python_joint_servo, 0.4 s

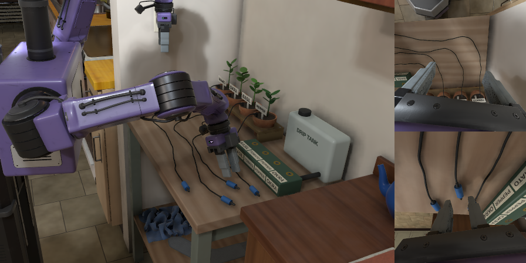R joints 106 3 58 79 64 92 -81, 556 -36 56, 26 -33 -91, 79 61 0, 32. L joints 164 -15 -45 106 48 -88 -24, 392 437 314, 0 0 -100, 0 100 0, 94. Torso joints 725. Base. Camera 271 -1017 696, 16 88 -45, 99 -16 4
right.servo_j([1.844, 0.046, 1.005, 1.377, 1.119, 1.605, -1.417])
right.gripper.move(0.032)
left.servo_j([2.859, -0.255, -0.793, 1.849, 0.843, -1.533, -0.418])
left.gripper.move(0.094)
torso.move(0.725)
base.move(0.000, 0.000, 0.000)

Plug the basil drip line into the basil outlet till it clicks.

right.servo_j([1.805, 0.035, 0.992, 1.357, 1.104, 1.579, -1.396])
